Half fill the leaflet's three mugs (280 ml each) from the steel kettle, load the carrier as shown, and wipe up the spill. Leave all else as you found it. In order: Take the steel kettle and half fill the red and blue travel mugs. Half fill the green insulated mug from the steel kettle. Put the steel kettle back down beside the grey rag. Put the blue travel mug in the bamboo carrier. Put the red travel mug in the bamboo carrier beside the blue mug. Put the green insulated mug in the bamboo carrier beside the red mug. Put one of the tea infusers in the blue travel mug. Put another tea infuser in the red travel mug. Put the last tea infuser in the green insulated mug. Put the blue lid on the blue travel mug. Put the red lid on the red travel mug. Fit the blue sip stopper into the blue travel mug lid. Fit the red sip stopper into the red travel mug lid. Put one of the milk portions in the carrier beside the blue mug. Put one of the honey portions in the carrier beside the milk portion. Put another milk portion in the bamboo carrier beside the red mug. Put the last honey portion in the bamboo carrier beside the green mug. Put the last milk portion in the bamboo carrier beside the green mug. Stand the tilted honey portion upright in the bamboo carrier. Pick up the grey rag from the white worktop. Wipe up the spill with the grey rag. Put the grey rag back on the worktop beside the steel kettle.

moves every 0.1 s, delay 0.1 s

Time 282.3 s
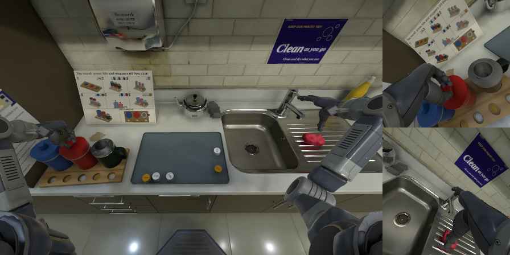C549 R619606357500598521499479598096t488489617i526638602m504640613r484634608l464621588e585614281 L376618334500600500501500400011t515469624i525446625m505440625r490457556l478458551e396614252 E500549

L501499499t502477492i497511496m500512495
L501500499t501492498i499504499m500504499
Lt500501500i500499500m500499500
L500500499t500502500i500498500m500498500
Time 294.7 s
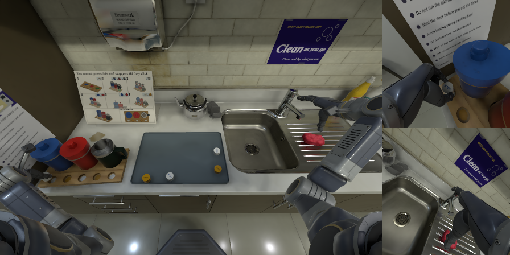C549 R619606357500598521499479598096t488489617i526638602m504640613r484634608l464621588e585614281 L344646311503594534600500490015t515473624i516431625m506455563r490458556l478459551e428631251 E500549

hold
hold
hold
hold
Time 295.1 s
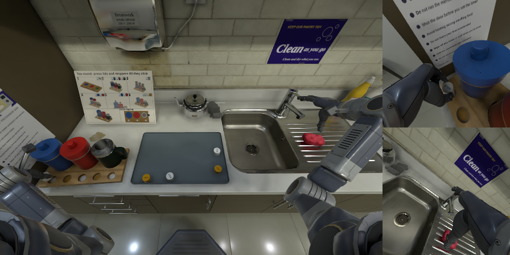C549 R619606357500598521499479598096t488489617i526638602m504640613r484634608l464621588e585614281 L344646311503594534600500490015t515473624i516431625m506455563r490458556l478459551e428631251 E500549

L501499500
hold
L501499499
hold
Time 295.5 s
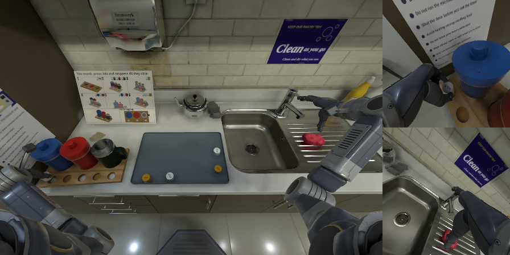C549 R619606357500598521499479598096t488489617i526638602m504640613r484634608l464621588e585614281 L344646311503594534600500490015t515473624i516431625m506455563r490458556l478459551e428631251 E500549

hold
L501505499
L503509498
L502511498
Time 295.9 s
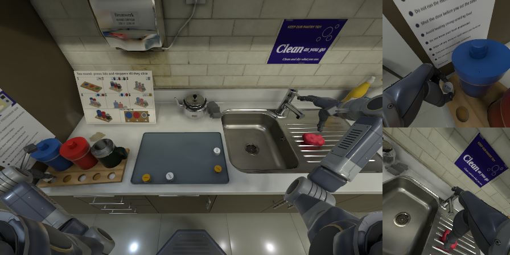C549 R619606357500598521499479598096t488489617i526638602m504640613r484634608l464621588e585614281 L345648311503594534599500490015t515473624i516431625m506455563r490458556l478459551e430632251 E500549

L501510498
L500510499
L500509499
L500505499
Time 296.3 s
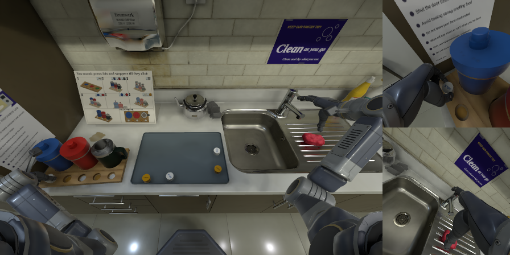C549 R619606357500598521499479598096t488489617i526638602m504640613r484634608l464621588e585614281 L345652311503594534599500490015t515473624i516431625m506455563r490458556l478459551e431632250 E500549

L500501499
L500500499500500501500
hold
hold
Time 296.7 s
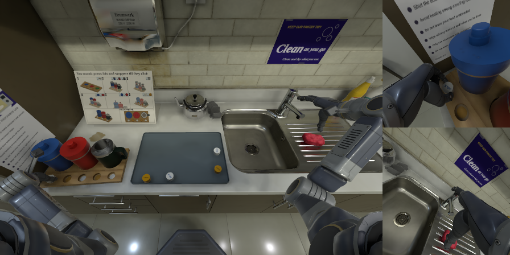C549 R619606357500598521499479598096t488489617i526638602m504640613r484634608l464621588e585614281 L345653311503594534599501490015t515473624i516431625m506455563r490458556l478459551e432632250 E500549

Lt501489498i501510498r500499500
Lt500496499i500504499
Lt500501500i500499500r500501500
Lt500502500i500498500r500501500
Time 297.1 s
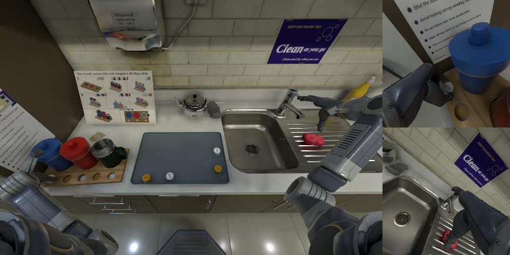C549 R619606357500598521499479598096t488489617i526638602m504640613r484634608l464621588e585614281 L345653311503594534599501490016t515474624i515430625m506455563r490457556l478459551e432632250 E500549

Lt500503500i500497500
Lt500504500i500496500
Lt500508500i500493500m500501505r500500503l500501501
Li500496500m500502507r500501503l500502505
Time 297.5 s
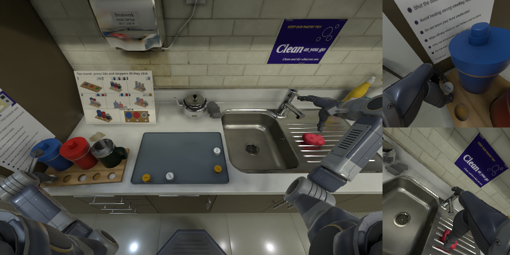C549 R619606357500598521499479598096t488489617i526638602m504640613r484634608l464621588e585614281 L345653311503594534599501490022t515477624i515426625m506455563r490459556l478459551e432632250 E500549

Lm500501508r500501507
Lm500500506
Lt500501500m500500505l501500505
Lr500500502
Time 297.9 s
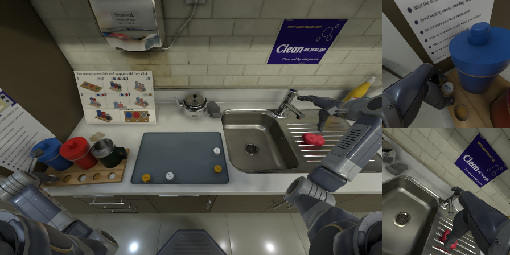C549 R619606357500598521499479598096t488489617i526638602m504640613r484634608l464621588e585614281 L345653311503594534599501490029t515483624i515423625m506456572r490460563l478461556e432632250 E500549

Lr500500502
Lr500500502
Lr500500502
hold
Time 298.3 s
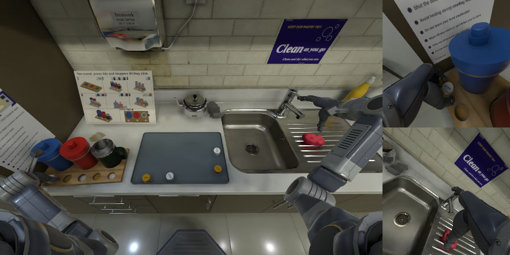C549 R619606357500598521499479598096t488489617i526638602m504640613r484634608l464621588e585614281 L345653311503594534599501490029t515483624i515423625m506457574r490460565l479461559e432632250 E500549

Le502500507
hold
Le504499509
L500498499500500500500
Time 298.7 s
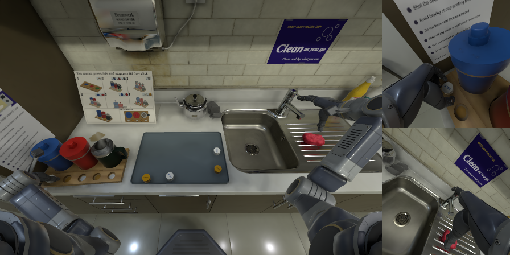C549 R619606357500598521499479598096t488489617i526638602m504640613r484634608l464621588e585614281 L345653311503594534599501490029t515483624i515423625m506457574r490460566l479461559e433632252 E500549

L502491500e501499508
L504482498500501500500
L520482499500505500500
L536486499500508500500
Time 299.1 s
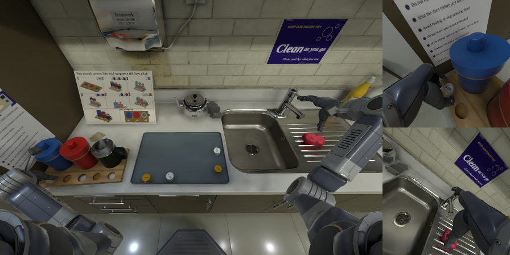C549 R619606357500598521499479598096t488489617i526638602m504640613r484634608l464621588e585614281 L349647311504594534599501487029t515483624i515423625m506457574r490460566l479461559e435632253 E500549

L548493500500510499500
L553497500500511499500
L555499501500512500500
L555500500500512500500
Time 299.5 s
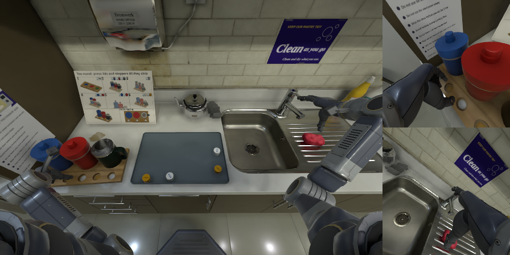C549 R619606357500598521499479598096t488489617i526638602m504640613r484634608l464621588e584614281 L371645311509594533596501471029t515483624i515423625m506457574r490460566l479461559e446634243 E500549

L555501501500512499500
L555501501500512499500
L554500500500513499500
L554500500500513499500
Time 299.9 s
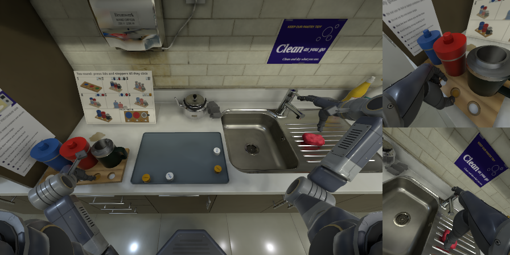C549 R619606358500598521499479598096t488489617i526638602m504640613r484634608l464621588e584614281 L393645312514594531590501457029t515483624i515423625m506457574r490460566l479461559e454633233 E500549

L554500500500512499500
L554500500500512499500
L554500501500512499500
L554500501500512499500
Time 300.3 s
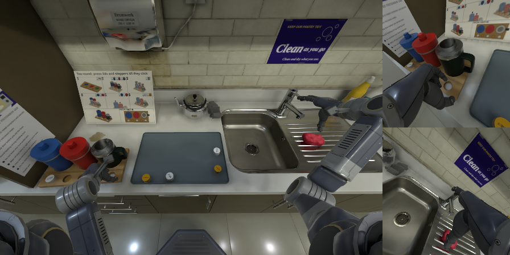C549 R619606358500598521499479598096t488489617i526638602m504640613r484634608l464621588e584614282 L420645312520594527579500439029t515483624i515423625m506457574r490460566l479461559e461628217 E500549

L554500501501512500500
L553500500501511500500e500491481
L545500500500510499500e498495489
L535500500500508499500
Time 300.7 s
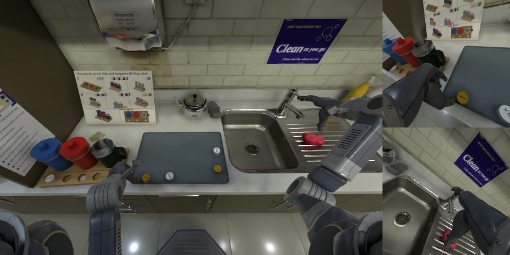C549 R619606358500598521499479598096t488489617i526638602m504640613r484634608l464621588e584614282 L443645313524594523568501427029t515483624i515423625m506457574r490460566l479461559e460624208 E500549

L520500500500505499500
L506500499
hold
hold
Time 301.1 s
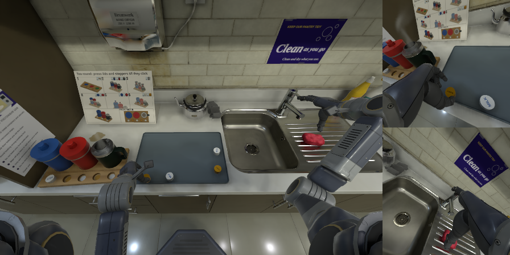C549 R619606358500598521499479598096t488489617i526638602m504640613r484634608l464621588e584614282 L448645313526594522565500424029t515483624i515423625m506457574r490460566l479461559e459624207 E500549

hold
hold
hold
L498500499
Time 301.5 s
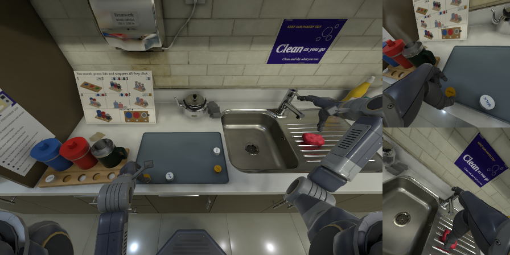C549 R619606358500598521499479598096t488489617i526638602m504640613r484634608l464621588e584614282 L448645313526594522565500424029t515483624i515423625m506457574r490460566l479461559e459624207 E500549

hold
L498500499
hold
hold
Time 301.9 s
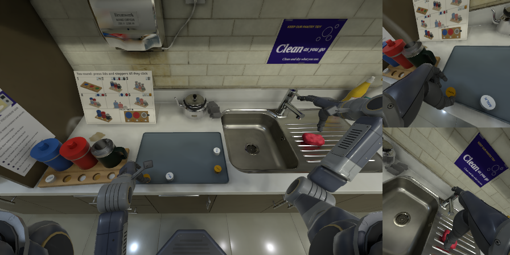C549 R619606358500598521499479598096t488489617i526638602m504640613r484634608l464621588e584614282 L448645313526594522565500424029t515483624i515423625m506457574r490460566l479461559e459624207 E500549

L499510499
L499519499
L500521498
L499517499
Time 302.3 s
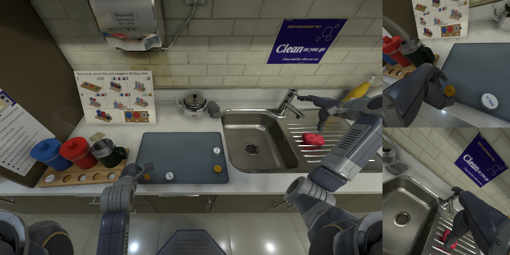C549 R619606358500598521499479598096t488489617i526638602m504640613r484634608l464621588e584614282 L448652313526594522565500424029t515483624i515423625m506457574r490460566l479461559e461622205 E500549

L499510499
hold
hold
hold
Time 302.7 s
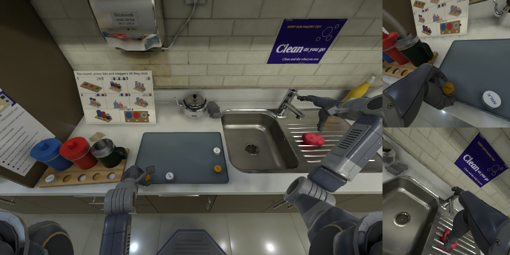C549 R619606358500598521499479598096t488489617i526638602m504640613r484634608l464621588e584614282 L448654313526594522565500424029t515483624i515423625m506457574r490460566l479461559e461622204 E500549

Lt500495500i500505500
hold
Lt500495500
Lt500496500i500504500
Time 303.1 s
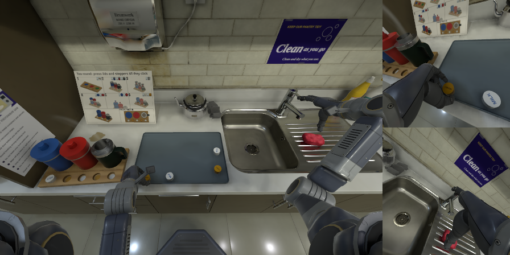C549 R619606358500598521499479598096t488489617i526638602m504640613r484634608l464621588e584614282 L448654313526594522565500424023t515480624i515427625m506457574r490460566l479461559e461622204 E500549

Lt500496500i500504500
Lt500496500i500504500
Lt500495500i500504500
Lt500498500i500505500
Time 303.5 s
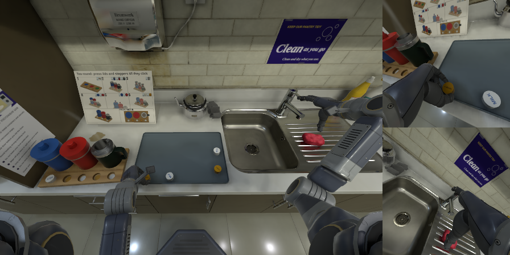C549 R619606358500598521499479598096t488489617i526638602m504640613r484634608l464621588e584614282 L448654313526594522565500424017t515476625i515430625m506457574r490460566l479461559e461622204 E500549

Lt500496499i500505499r500500499
Lt501490497i501510497m500500497r500500497l500500498
Lt501485496i502513496
Lm500500497r500500497l501500497
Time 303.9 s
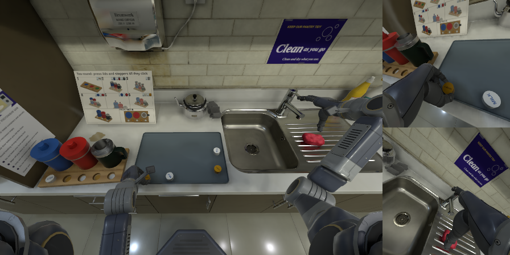C549 R619606358500598521499479598096t488489617i526638602m504640613r484634608l464621588e584614282 L448654313526594522565500424015t515474624i515432625m506457572r490460564l479461558e461622204 E500549

Li502513497m500500497r500500497
Li501513497m500500497l501499498
Lm500500497r500500497l500500498
hold
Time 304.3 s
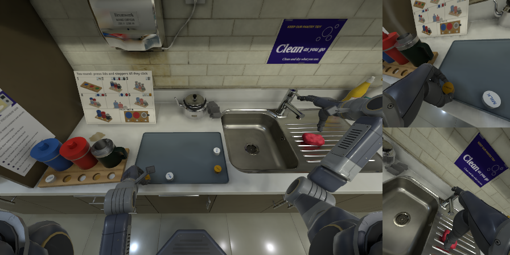C549 R619606358500598521499479598096t488489617i526638602m504640613r484634608l464621588e584614282 L448654313526594522565500424015t515474624i516432625m506456569r490460561l479460556e461622204 E500549

Lm500500497r500500497l500500498
L498495499
L496486499500499500500m500500497r500499497l500499498
L485482499500496500500
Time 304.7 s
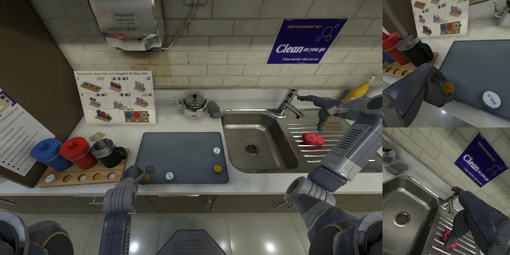C549 R619606358500598521499479598096t488489617i526638602m504640613r484634608l464621588e584614282 L447652313526594522565500424015t515474624i515432625m506456565r490460558l479460553e461622205 E500549

L469483499500492500500m500499498l500499498
L456488498500489500500
L449494498500488500500r500499499l500499499
L446498498500487500500
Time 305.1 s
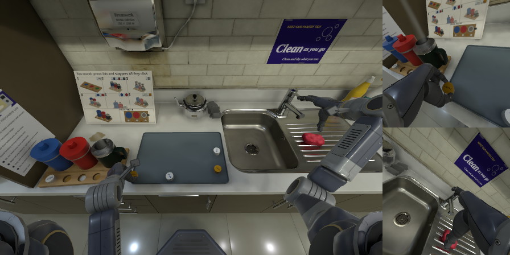C549 R619606358500598521499479598096t488489617i526638602m504640613r484634608l464621588e584614282 L430646313522594526576500435015t515474624i515432625m506456563r490459557l478459551e462625212 E500549

L446499499500487500500
L446499499500486500500m500499499r499498499
L446498498500486500500
L446499498500486500500
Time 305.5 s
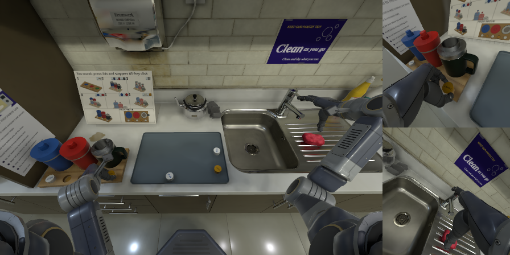C549 R619606358500598521499479598096t488489617i526638602m504640613r484634608l464621588e584614281 L407646313517594530587500451015t515474624i515432625m506455563r490457556l478458551e459630224 E500549

L447499498500487501500
L447499498500487501500
L447499498500486500500
L447498499500486500500
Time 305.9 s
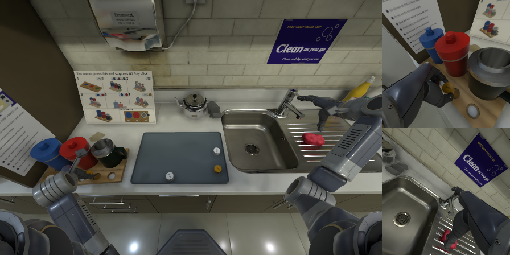C549 R619606358500598521499479598096t488489617i526638602m504640613r484634608l464621588e584614281 L386646312511594532595500467015t515474624i515432625m506455562r490457555l478458551e454633233 E500549

L447498499500486501500
L452500499500488501500
L461502498500490501500
L475502498500493501500
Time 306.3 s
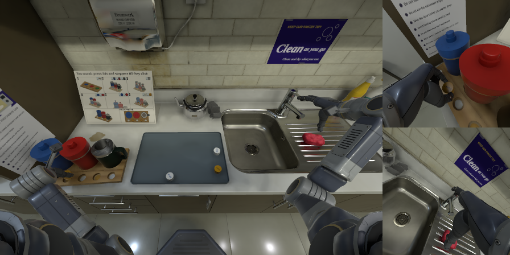C549 R619606357500598521499479598096t488489617i526638602m504640613r484634608l464621588e585614281 L365646312505594534599500486015t515474624i515432625m506455562r490457555l478458551e443634246 E500549

L490500499
hold
hold
hold
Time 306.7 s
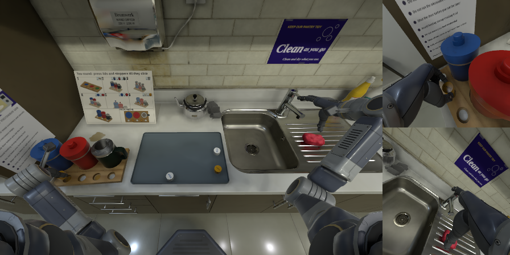C549 R619606357500598521499479598096t488489617i526638602m504640613r484634608l464621588e585614281 L360646312503594534600500490015t515473624i515433625m506455562r490457555l478458551e440633249 E500549

L500500499
hold
hold
hold
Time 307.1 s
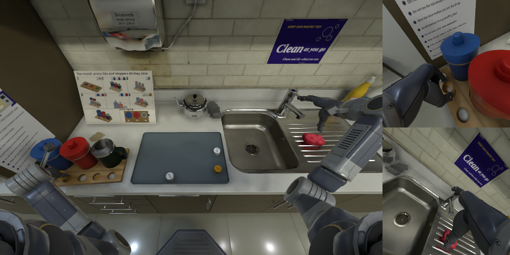C549 R619606357500598521499479598096t488489617i526638602m504640613r484634608l464621588e585614281 L360646312503594534600500490014t515473624i515433625m506455562r490457555l478458551e441633249 E500549

L501500499
hold
hold
hold
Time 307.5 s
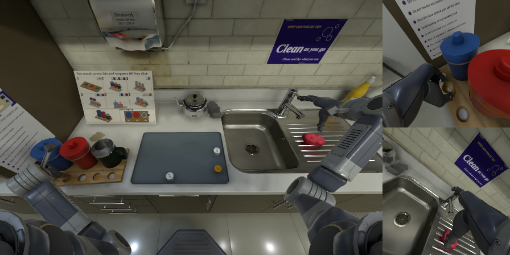C549 R619606357500598521499479598096t488489617i526638602m504640613r484634608l464621588e585614281 L360646312503594534600501490014t515473624i515433625m506455562r490457555l478458551e441633249 E500549

L501504499
L503509499500500499500
L503511499
L501510499
